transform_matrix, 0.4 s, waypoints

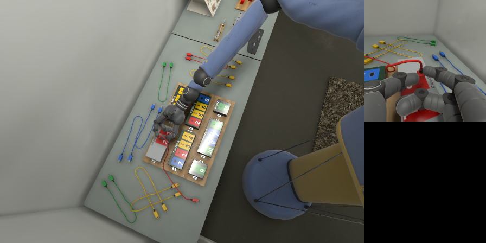R 836 -309 946, 70 56 -45, 64 -77 3, 0, tips 0 -23 167, 15 4 172, -15 -26 118. Base. Camera 702 -1 2005, 1 -32 -95, -99 12 -5
matrix: 0.323 0.642 0.695 0.836 0.308 -0.766 0.564 -0.309 0.895 0.031 -0.445 0.946; gripper: 0.000; thumb: 0.000 -0.023 0.167; index: 0.015 0.004 0.172; middle: -0.015 -0.026 0.118
base: 0.000 0.000 0.000

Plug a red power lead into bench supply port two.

matrix: 0.325 0.642 0.695 0.839 0.303 -0.766 0.567 -0.307 0.896 0.027 -0.443 0.941; gripper: 0.001; thumb: 0.000 -0.019 0.165; index: 0.015 -0.003 0.168; middle: -0.015 -0.025 0.118
